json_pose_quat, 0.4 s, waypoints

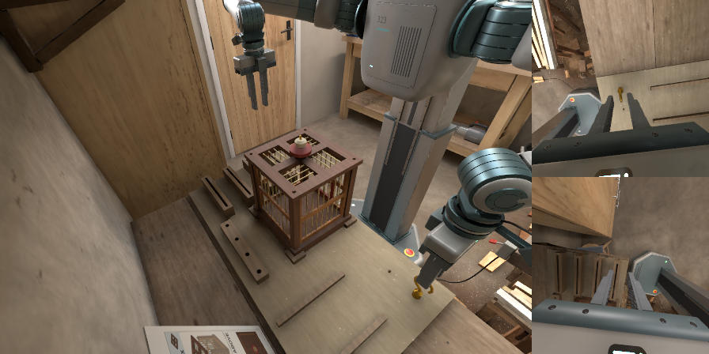R 470 -231 246, 0 0 -100, -100 -8 0, 32. L 451 444 112, 0 0 -100, 100 7 0, 32. Base. Camera 826 526 623, -31 -69 -65, -87 48 -9
{"right": {"position": [0.470, -0.231, 0.246], "rotation": [0.002, -0.733, 0.680, 0.000], "gripper": 0.032}, "left": {"position": [0.451, 0.444, 0.112], "rotation": [0.001, 0.683, 0.730, 0.000], "gripper": 0.032}, "base": [0.000, 0.000, 0.000]}

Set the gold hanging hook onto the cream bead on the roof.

{"left": {"position": [0.451, 0.444, 0.055], "rotation": [0.001, 0.680, 0.733, -0.001]}}
